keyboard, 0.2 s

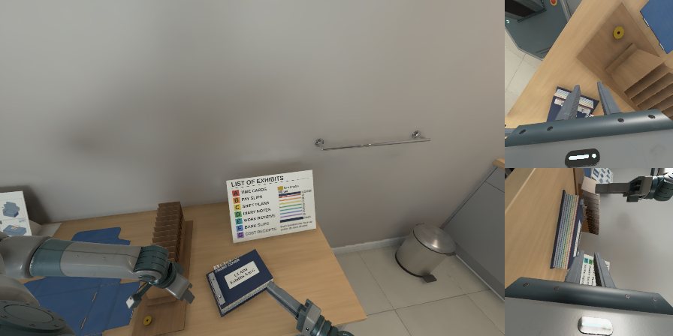R 65 749 316, -76 5 65, -4 -100 3, 24. L -230 752 297, 10 99 10, -87 4 49, 42. Base. Camera 851, 0 59 81, 100 0 0

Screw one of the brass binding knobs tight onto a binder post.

L> a25 f6 s10 k1 q8 j1
